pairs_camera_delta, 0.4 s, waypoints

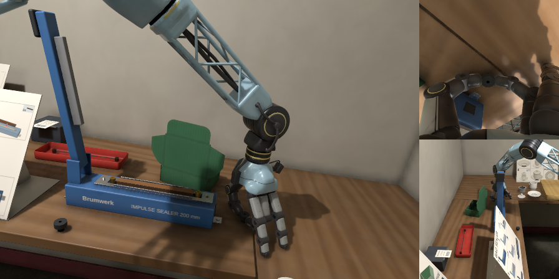R 91 211 702, -13 93 34, 52 36 -77, 21, tips 0 -25 157, 30 112 167, 0 19 159, -30 111 168. Camera 437, 12 -93 -34

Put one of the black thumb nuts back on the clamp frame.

position x=+2 y=-17 z=-6 grip=-15 thumb thumb_x=+0 thumb_y=+7 thumb_z=-3 index index_x=+0 index_y=-12 index_z=+8 middle middle_x=+0 middle_y=-10 middle_z=-5 ring ring_x=+0 ring_y=-12 ring_z=+7
